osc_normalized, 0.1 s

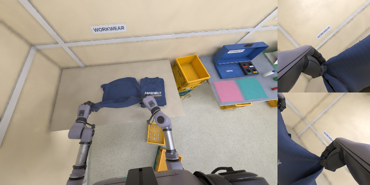R 424 -69 321, 58 13 -81, 69 44 57, 0, tips 13 43 123, 21 55 125, 5 55 125, -11 50 122, -29 51 109. L 424 344 280, 52 0 -85, -85 12 -52, 0, tips 15 -49 121, 22 -60 126, 5 -58 125, -11 -53 122, -29 -54 109. Base. Camera 215 -6 1005, 36 -4 -93, -11 -99 0

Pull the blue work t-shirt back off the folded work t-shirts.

[-0.013, -0.001, -0.018, -0.004, 0.020, 0.006, 1.00, 0.000, 0.000, 0.000, 0.000, 0.000, 0.000, 0.000, 0.000, 0.000, 0.000, 0.000, 0.000, 0.000, 0.000, 0.000, -0.013, -0.001, -0.020, -0.001, 0.009, 0.000, 1.00, 0.000, 0.000, 0.000, 0.000, 0.000, 0.000, 0.000, 0.000, 0.000, 0.000, 0.000, 0.000, 0.000, 0.000, 0.000, 0.000, 0.000, 0.000]
